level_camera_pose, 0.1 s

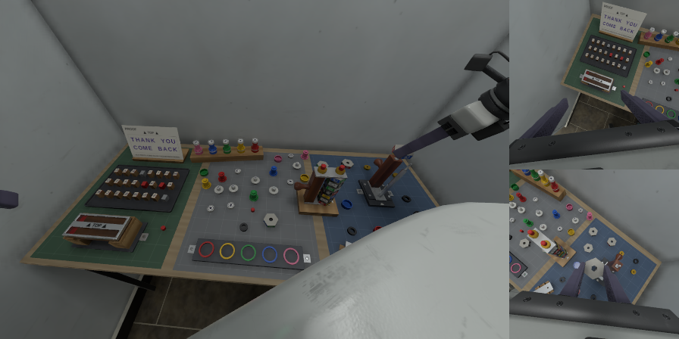R 414 308 350, -17 93 33, 89 0 45, 43. L -442 223 110, -16 93 34, 91 0 42, 128. Base. Head -25 48. Camera 1360, 0 74 67, 100 0 0
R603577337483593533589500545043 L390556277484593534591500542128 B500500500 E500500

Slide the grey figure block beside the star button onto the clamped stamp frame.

R615582338484593534590500544033
